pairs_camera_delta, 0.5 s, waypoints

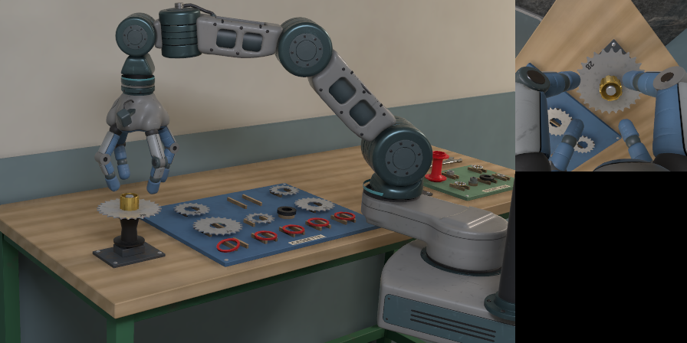R -218 11 1567, -4 96 29, -62 -25 74, 78, tips 0 -48 158, 49 0 158, 0 49 158, -48 0 158. Base. Camera 605, 5 -96 -28

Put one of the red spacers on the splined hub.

position x=+113 y=+10 z=+12 rotation rx=+4.4 ry=+1.5 rz=-4.7 grip=-39 thumb thumb_x=+0 thumb_y=+17 thumb_z=+0 index index_x=-22 index_y=+0 index_z=+0 middle middle_x=+0 middle_y=-21 middle_z=+0 ring ring_x=+17 ring_y=+0 ring_z=+0 | base forward=+0 left=+0 turn_left=+0.0
